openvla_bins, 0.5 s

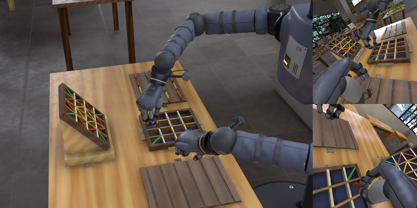R -11 65 1547, 4 84 53, -56 46 -69, 1, tips 15 38 124, 23 54 125, 7 54 125, -10 43 56, -22 41 51. L 106 154 1338, -3 63 78, 73 55 -41, 24, tips 15 -27 124, 24 -66 125, 6 -66 126, -10 -40 66, -21 -39 60. Base. Camera 929, -3 -85 -53

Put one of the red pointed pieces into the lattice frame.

129 140 130 128 126 127 0 128 128 128 128 128 128 128 128 128 128 128 128 128 128 128 128 128 128 128 128 128 63 128 128 128 128 128 128 128 128 128 128 128 128 128 128 128 128 128 128
